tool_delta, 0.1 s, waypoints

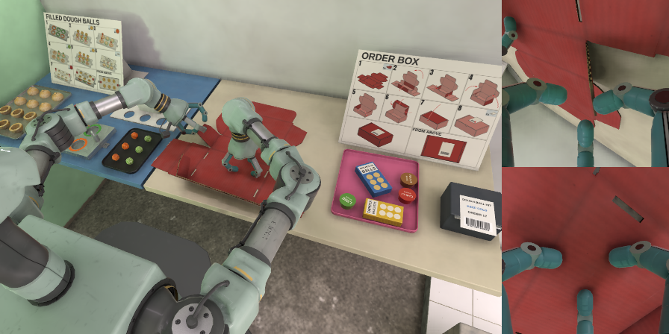R -81 788 671, -1 100 0, -36 0 -93, 52, tips 0 -34 134, 31 17 134, -29 16 135. L -227 734 823, 68 73 4, -73 68 -4, 33, tips 0 18 126, 25 -14 133, -24 -14 132. Base. Camera 1593, -6 76 65, 100 8 0

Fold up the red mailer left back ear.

R502502521500501500526t500500500i517507507m482507507 L527452533478500500508t500511509i499501500m500500500 B500500500
